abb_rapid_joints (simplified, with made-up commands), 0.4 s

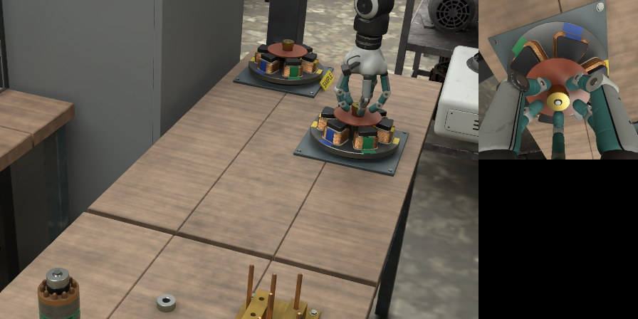R joints 25 20 141 0 19 46, 357 -137 969, 0 0 -100, 34 -94 0, 47, tips 0 -31 147, 30 -10 147, 19 26 147, -18 26 147, -30 -10 147. Torso joints 804. Base. Camera 129 1565 1707, 26 -84 -47, -94 -32 6
MoveAbsJ [24.9,20.0,140.9,-0.3,19.2,45.7], v10, fine, tool0;
g_MoveTo 47.2;
Set_thumb [0.0,-31.2,146.9];
Set_index [30.2,-9.9,146.7];
Set_middle [18.6,25.8,146.8];
Set_ring [-18.4,25.9,146.8];
Set_little [-30.4,-9.6,146.5];
Set_torso [804.4];
Set_base [0.0,0.0,0.0];

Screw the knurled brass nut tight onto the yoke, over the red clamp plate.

MoveAbsJ [25.2,20.0,141.1,0.8,18.6,-3.9], v20, fine, tool0;
Set_index [30.0,-10.0,146.7];
Set_middle [18.4,25.7,146.8];
Set_ring [-18.3,25.9,146.9];
Set_little [-30.3,-9.5,146.5];
